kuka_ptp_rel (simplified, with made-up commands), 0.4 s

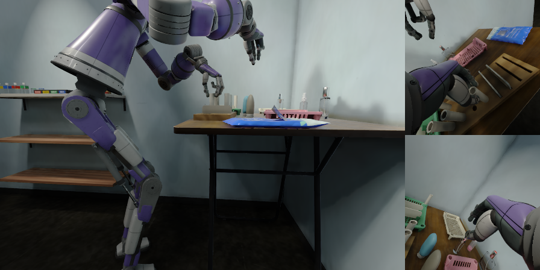R joints 27 51 3 122 65 -40 -8, 517 -232 1001, 50 29 -82, 71 41 58, 24, tips 15 27 125, 23 66 125, 6 67 126, -10 40 66. L joints 61 11 -68 115 21 -83 31, 368 -128 856, -1 0 -100, -67 74 0, 24, tips 15 -28 124, 24 -67 125, 6 -67 126, -10 -40 66. Torso joints 436. Base. Camera -24 -887 806, 41 90 -16, 91 -41 0

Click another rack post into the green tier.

R: PTP_REL {A1 0.04, A2 -0.02, A3 -0.04, A4 0.01, A5 -0.06, A6 -0.03, A7 0.04}
R: GRIP(24.5)
L: PTP_REL {A1 -0.36, A2 0.24, A3 -0.16, A4 -0.36, A5 -0.29, A6 0.72, A7 -0.15}
L: GRIP(2.1)
L: SET_thumb({thumb_x 0.1, thumb_y -1.7, thumb_z 0.1})
L: SET_index({index_x 0.0, index_y 6.3, index_z 0.1})
L: SET_middle({middle_x 0.0, middle_y 4.4, middle_z -0.3})
